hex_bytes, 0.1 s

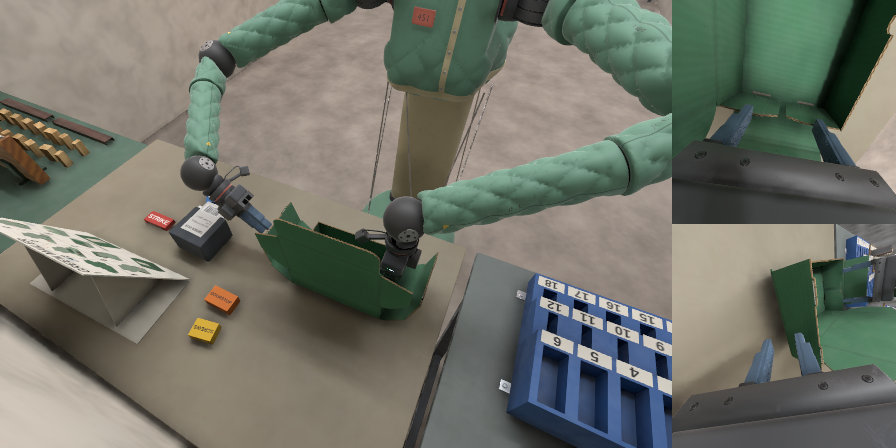R -219 678 552, 69 64 -33, 58 -77 -27, 31. L 117 696 406, -1 100 -1, 44 1 90, 84. Base. Camera 781, -3 77 63, 100 3 0

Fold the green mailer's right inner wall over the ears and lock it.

7FF81D83E800800800B8E8077FF80D8008008003B8800800800
